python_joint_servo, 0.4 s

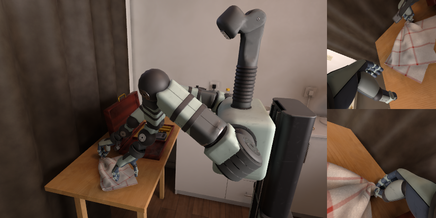R joints 108 -6 11 69 11 11 1, 691 -110 29, 20 0 -98, 98 3 20, 0, tips 13 35 103, 18 47 105, 3 46 104, -10 42 102. L joints 130 -2 42 116 52 8 36, 468 76 87, -6 -1 -100, -95 -31 6, 62, tips 12 -2 105, 18 -76 105, 4 -77 105, -11 -77 102. Torso joints 719. Base. Camera 147 720 637, 24 -91 -34, -97 -25 1
right.servo_j([1.884, -0.111, 0.188, 1.210, 0.200, 0.186, 0.009])
right.gripper.move(0.000)
right.move_thumb(0.013, 0.035, 0.103)
right.move_index(0.018, 0.047, 0.105)
right.move_middle(0.003, 0.046, 0.104)
right.move_ring(-0.010, 0.042, 0.102)
left.servo_j([2.271, -0.041, 0.736, 2.032, 0.913, 0.145, 0.636])
left.gripper.move(0.062)
left.move_thumb(0.012, -0.002, 0.105)
left.move_index(0.018, -0.076, 0.105)
left.move_middle(0.004, -0.077, 0.105)
left.move_ring(-0.011, -0.077, 0.102)
torso.move(0.719)
base.move(0.000, 0.000, 0.000)

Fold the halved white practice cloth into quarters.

right.servo_j([1.877, -0.112, 0.195, 1.149, 0.210, 0.060, 0.008])
right.move_thumb(0.014, 0.040, 0.101)
right.move_index(0.017, 0.041, 0.103)
right.move_middle(0.003, 0.045, 0.103)
right.move_ring(-0.010, 0.043, 0.102)
left.servo_j([2.146, -0.203, 0.790, 1.809, 1.109, -0.005, 0.900])
left.move_thumb(0.013, -0.002, 0.105)
left.move_index(0.017, -0.077, 0.105)
left.move_middle(0.004, -0.076, 0.105)
